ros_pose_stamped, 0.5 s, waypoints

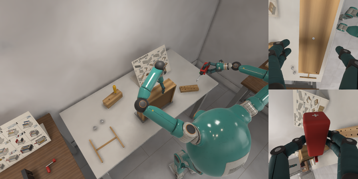R 528 -290 293, 64 63 -44, -24 -38 -90, 35, tips 0 -22 142, 12 30 147, -12 30 148. L 477 217 333, -1 0 -100, -95 -31 1, 109, tips 0 64 145, 12 -63 147, -12 -63 147. Base. Camera -218 681 1403, 56 -22 -80, -38 -92 -2
right_pose: {position: {x: 0.5278, y: -0.2899, z: 0.2932}, orientation: {x: -0.797, y: 0.288, z: -0.229, w: 0.479}}
right_gripper: {position: 0.0346}
right_thumb: {thumb_x: 0.0000, thumb_y: -0.0219, thumb_z: 0.1424}
right_index: {index_x: 0.0115, index_y: 0.0297, index_z: 0.1474}
right_middle: {middle_x: -0.0115, middle_y: 0.0298, middle_z: 0.1476}
left_pose: {position: {x: 0.4774, y: 0.2174, z: 0.3325}, orientation: {x: 0.811, y: -0.585, z: -0.004, w: 0.003}}
left_gripper: {position: 0.1093}
left_thumb: {thumb_x: 0.0000, thumb_y: 0.0636, thumb_z: 0.1454}
left_index: {index_x: 0.0115, index_y: -0.0629, index_z: 0.1468}
left_middle: {middle_x: -0.0115, middle_y: -0.0626, middle_z: 0.1467}
base: {forward: 0.0000, left: 0.0000, turn_left: 0.000}

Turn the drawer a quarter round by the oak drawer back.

right_pose: {position: {x: 0.5249, y: -0.3270, z: 0.3199}, orientation: {x: -0.803, y: 0.199, z: -0.381, w: 0.413}}
right_gripper: {position: 0.0194}
right_thumb: {thumb_x: 0.0000, thumb_y: 0.0170, thumb_z: 0.1185}
right_index: {index_x: 0.0115, index_y: -0.0095, index_z: 0.1304}
right_middle: {middle_x: -0.0115, middle_y: -0.0094, middle_z: 0.1306}
left_pose: {position: {x: 0.4780, y: 0.2130, z: 0.3346}, orientation: {x: 0.785, y: -0.619, z: -0.004, w: 0.000}}
left_gripper: {position: 0.1100}
left_thumb: {thumb_x: 0.0000, thumb_y: 0.0638, thumb_z: 0.1456}
left_index: {index_x: 0.0115, index_y: -0.0634, index_z: 0.1467}
left_middle: {middle_x: -0.0115, middle_y: -0.0630, middle_z: 0.1466}
